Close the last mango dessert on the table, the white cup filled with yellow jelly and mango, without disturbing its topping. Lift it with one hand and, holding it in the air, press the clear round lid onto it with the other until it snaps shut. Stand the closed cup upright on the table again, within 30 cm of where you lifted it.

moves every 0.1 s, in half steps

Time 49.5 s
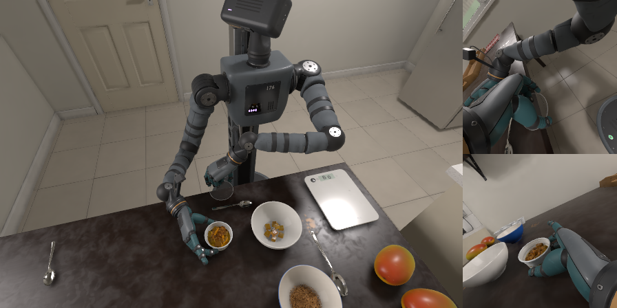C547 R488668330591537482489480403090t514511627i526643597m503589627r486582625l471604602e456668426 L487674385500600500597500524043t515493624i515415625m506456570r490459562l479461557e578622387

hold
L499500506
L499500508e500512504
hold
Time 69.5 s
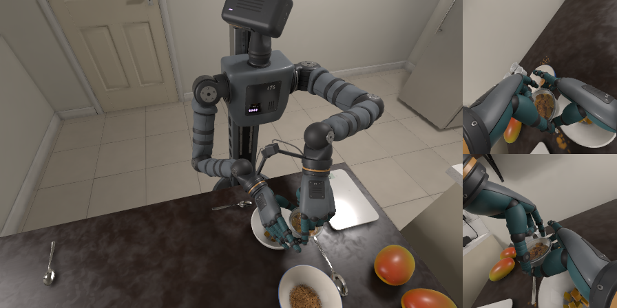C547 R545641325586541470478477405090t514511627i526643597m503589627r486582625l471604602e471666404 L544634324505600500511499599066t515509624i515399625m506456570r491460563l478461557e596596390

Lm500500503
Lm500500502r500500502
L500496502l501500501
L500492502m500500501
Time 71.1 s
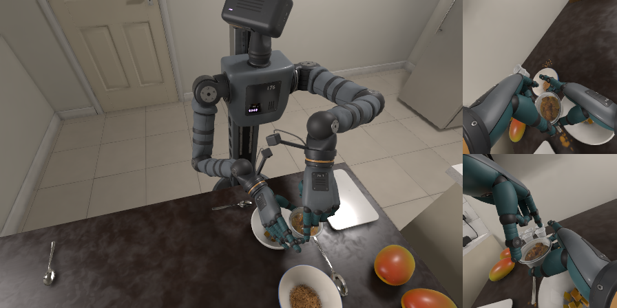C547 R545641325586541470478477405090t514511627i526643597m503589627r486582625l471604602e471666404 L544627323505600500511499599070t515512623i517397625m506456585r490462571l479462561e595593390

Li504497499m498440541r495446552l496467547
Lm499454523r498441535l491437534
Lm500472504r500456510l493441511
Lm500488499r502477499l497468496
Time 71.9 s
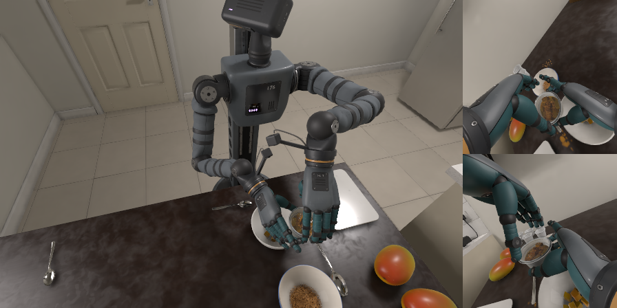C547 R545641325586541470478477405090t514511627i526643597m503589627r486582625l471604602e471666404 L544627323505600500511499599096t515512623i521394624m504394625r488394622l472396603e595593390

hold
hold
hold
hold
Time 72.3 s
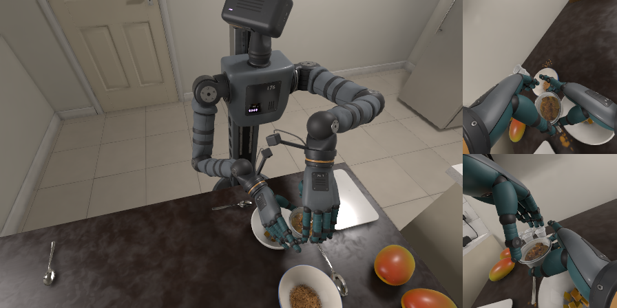C547 R545641325586541470478477405090t514511627i526643597m503589627r486582625l471604602e471666404 L544627323505600500511499599096t515512623i521394624m504394625r488393622l472396602e595593390

hold
hold
hold
hold
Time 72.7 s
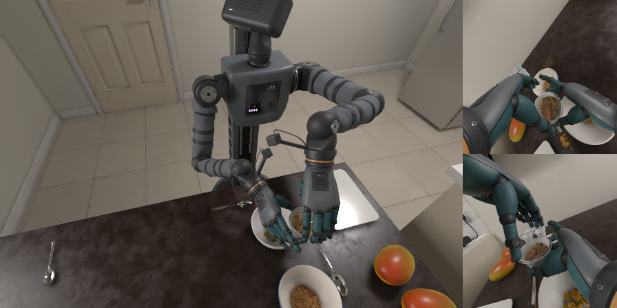C547 R545641325586541470478477405090t514511627i526643597m503589627r486582625l471604602e471666404 L544627323505600500511499599096t515512623i521394624m504394625r488393622l472396602e595593390

hold
hold
hold
hold
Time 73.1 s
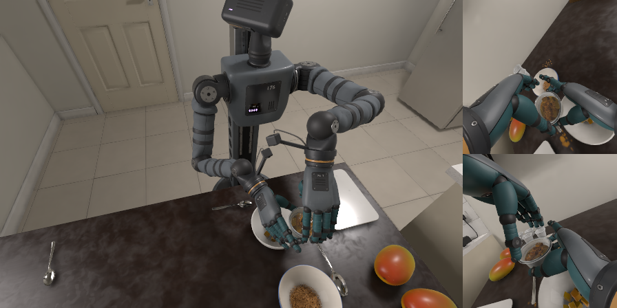C547 R545641325586541470478477405090t514511627i526643597m503589627r486582625l471604602e471666404 L544627323505600500511499599096t515512623i521394624m504394625r488393622l472396602e595593390

hold
hold
hold
hold
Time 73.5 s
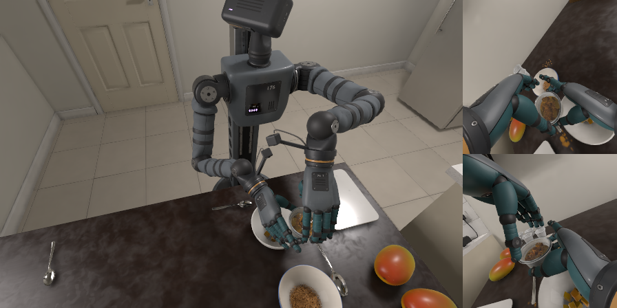C547 R545641325586541470478477405090t514511627i526643597m503589627r486582625l471604602e471666404 L544627323505600500511499599096t515512623i521394624m504394625r488393622l472396602e595593390

hold
hold
hold
hold
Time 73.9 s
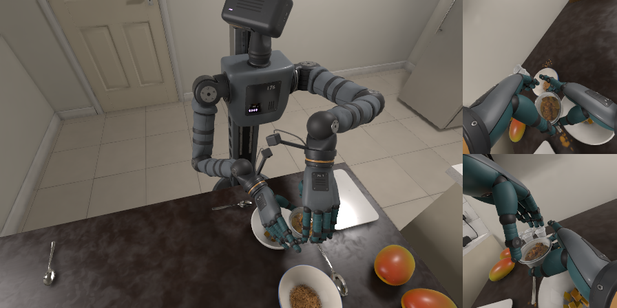C547 R545641325586541470478477405090t514511627i526643597m503589627r486582625l471604602e471666404 L544627323505600500511499599096t515512623i521394624m504394625r488393622l472396602e595593390

hold
hold
hold
hold
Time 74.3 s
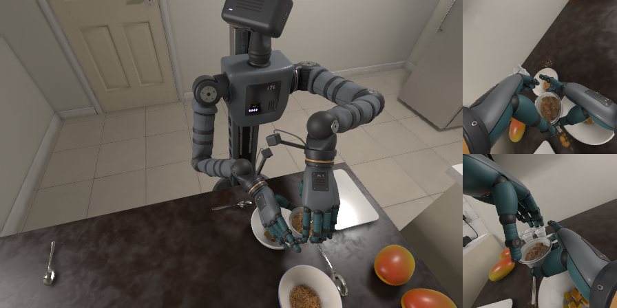C547 R545641325586541470478477405090t514511627i526643597m503589627r486582625l471604602e471666404 L544627323505600500511499599096t515512623i521394624m504394625r488393622l472396602e595593390

hold
hold
hold
hold
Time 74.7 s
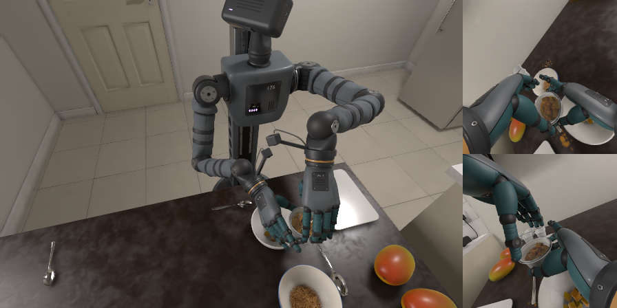C547 R545641325586541470478477405090t514511627i526643597m503589627r486582625l471604602e471666404 L544627323505600500511499599096t515512623i521394624m504394625r488393622l472396602e595593390

hold
hold
hold
hold
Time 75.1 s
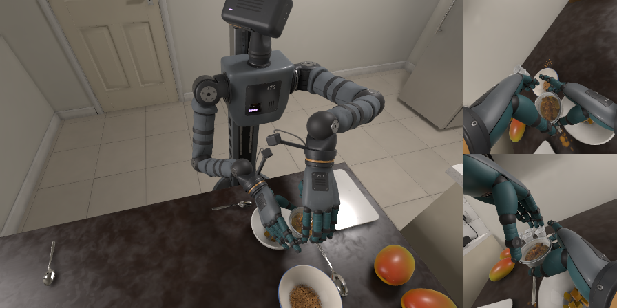C547 R545641325586541470478477405090t514511627i526643597m503589627r486582625l471604602e471666404 L544627323505600500511499599096t515512623i521394624m504394625r488393622l472396602e595593390

hold
hold
hold
hold
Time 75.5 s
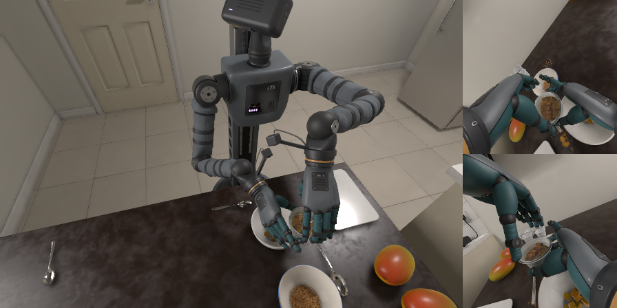C547 R545641325586541470478477405090t514512627i526643597m503589627r486582625l471604602e471666404 L544627323505600500511499599096t515512623i521394624m504394625r488393622l472396602e595593390

hold
hold
hold
hold
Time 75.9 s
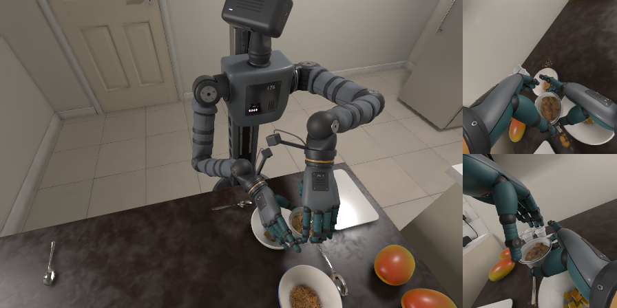C547 R545641325586541470478477405090t514512627i526643597m503589627r486582625l471604602e471666404 L544627323505600500511499599096t515512623i521394624m504394625r488393622l472396602e595593390

hold
hold
hold
hold
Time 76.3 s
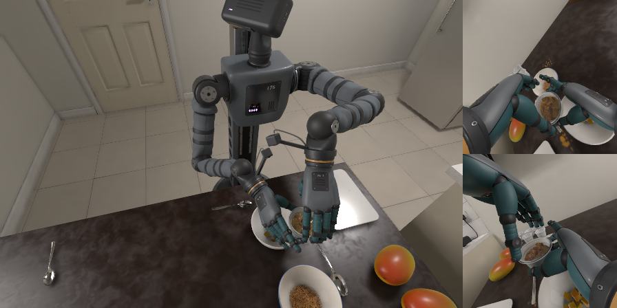C547 R545641325586541470478477405090t514511627i526643597m503589627r486582625l471604602e471666404 L544627323505600500511499599096t515512623i521394624m504394625r488393622l472396602e595593390

hold
hold
hold
hold
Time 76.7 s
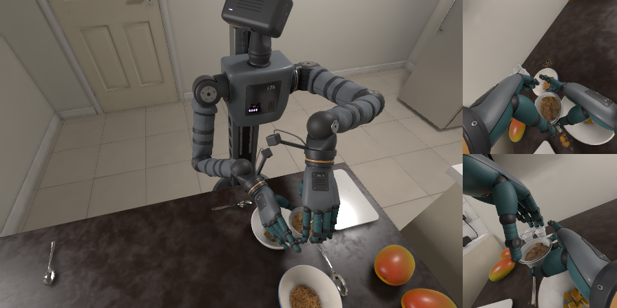C547 R545641325586541470478477405090t514511627i526643597m503589627r486582625l471604602e471666404 L544627323505600500511499599096t515512623i521394624m504394625r488393622l472396602e595593390

hold
hold
hold
hold
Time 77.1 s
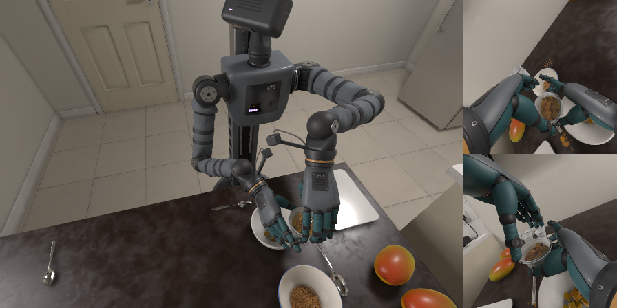C547 R545641325586541470478477405090t514511627i526643597m503589627r486582625l471604602e471666404 L544627323505600500511499599096t515512623i521394624m504394625r488393622l472396602e595593390

hold
hold
L503502506496502504500t500498500i500506501m500503500r500502500l500501501
L507504513489506507500t500496501i500507501m500505500r500505500l500503502
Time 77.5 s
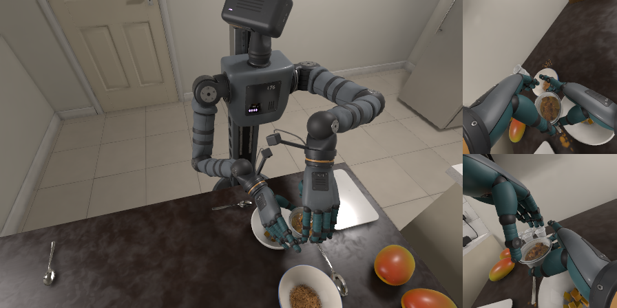C547 R545641325586541470478477405090t514512627i526643597m503589627r486582625l471604602e471666404 L544627324504600499512500599096t515511623i521396624m504394625r488394622l472396603e596593391

L512506519483508510500t500494501m500505500
R502496502 L516510524479510512500t500496501m500501500r500505500l500503502
R502494502 L517510528472512515500t500491502i500503501m500501500l500503501
R500492502 L517510530470512517500t500499500i500500501m500503500e566536545
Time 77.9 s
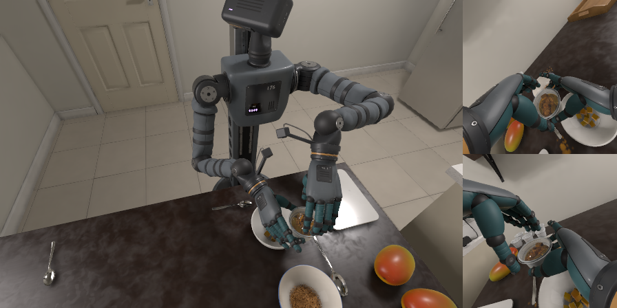C547 R545641325586541471478477405090t514512627i526643597m503589627r486582625l471604602e471666403 L547629328494598482518518597090t515505625i521402625m504398625r488400622l472400605e609600397

R500490504 L519508530470514517500e565536551
R500486502 L519508530470514517500i500499500l501502501
R500484502 L519504528470514517500
R500484502 L517502526472514517500l501501501
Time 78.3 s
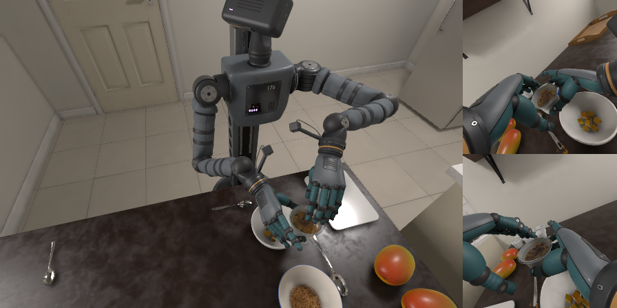C547 R546638325586541470478477405090t514512627i526643597m503589627r486582625l471604602e472665402 L550630333479590461524543587088t515505624i521402626m504401625r488401622l472403606e622608410

R500482502 L516500524472514517500
R498478502 L514498524470514517500l500498499
R498476502 L512498521470514517500
R498476502 L510496517470514517500
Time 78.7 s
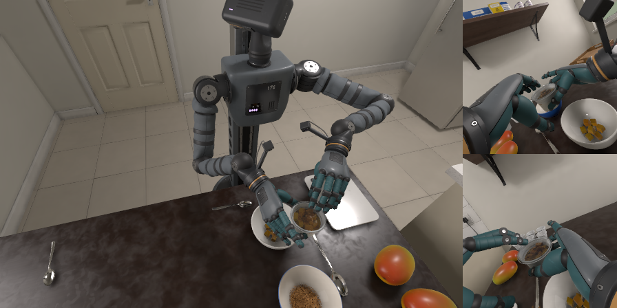C547 R546634325586541470478477405090t514512627i526643597m503589627r486582625l471604602e472664399 L553629337463575445525565572089t515505624i521402626m504401625r488401622l473403606e629617423

R500476502 L507494509470514517500l499498499
R500478502 L502494500470514517500
R498478502 L499496494470514517500
R498478502 L495496489470514517500
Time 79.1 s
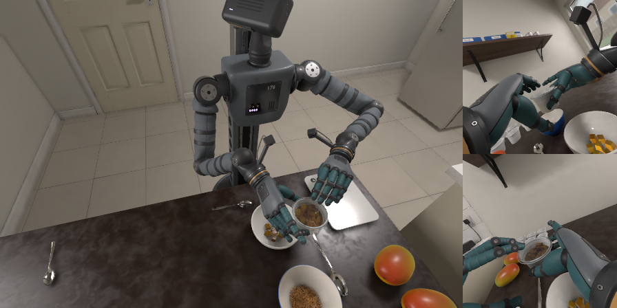C547 R546629325586541470478477405090t514512627i526643597m503589627r486582625l471604602e474663396 L554627337448555435523582552089t515505624i521402626m504401625r488401622l473404606e628630430

R498480502 L492496485470514517500
R498482502 L490496481468512517500
R498484502 L488498479468512517500
R498486502 L486500478470514517500
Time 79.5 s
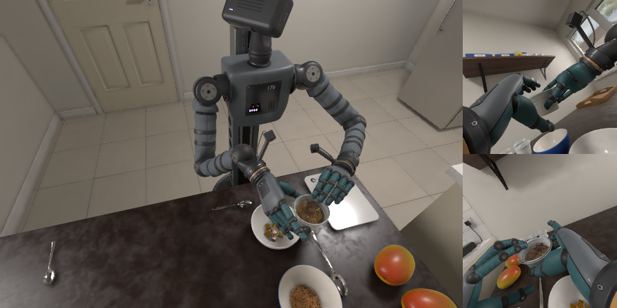C547 R546626325586541470478477405090t514512627i526643597m503589627r486582625l471604602e475661394 L552626332436532430516594529089t515505624i521402626m504401625r488401622l473404606e618645429

R500488502 L484500478474512515500
R500492502 L482500480476510514500
R498496502 L484500484481508510500
R498496502 L487500487485506508500
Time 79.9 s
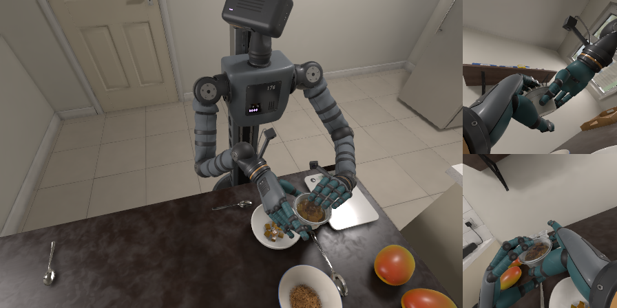C547 R546624325586541471478477405090t514512627i526643597m503589627r486582625l471604602e475661393 L548626328428513432507599510089t515505624i521402626m504401625r488401622l473404606e607652422

L491498491487506507500
L493498493491504505500
hold
L498500502
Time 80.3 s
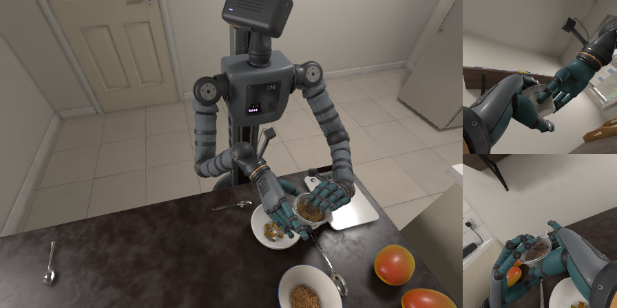C547 R545624325586541470478477405090t514512627i526643597m503589627r486582625l471604602e475661393 L546625326425505434504600504089t515505624i521402626m504401625r488401622l473404606e603653419

hold
L500500502
hold
Lt500497500i500502500m500503500r500502500l500503501
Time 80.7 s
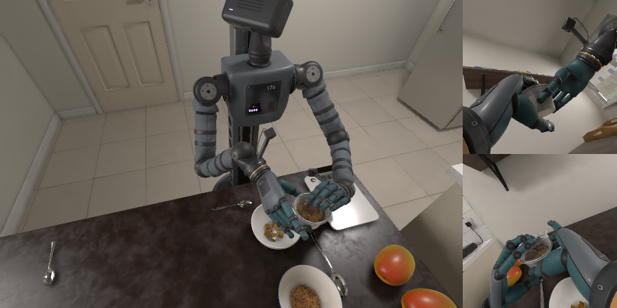C547 R545624325586541470478477405090t514512627i526643597m503589627r486582625l471604602e475661393 L546625326425505434504600504089t515505624i521402626m504401625r488401622l473404606e603653419

Lt500495500i500504500m500505500r500504500l500505502
Lt500495500m500505500r500504500l500505502
Lt500495500i500503500m500505500r500504500l499506501
Lt500495500i500503500m500505500r500505500l499504500
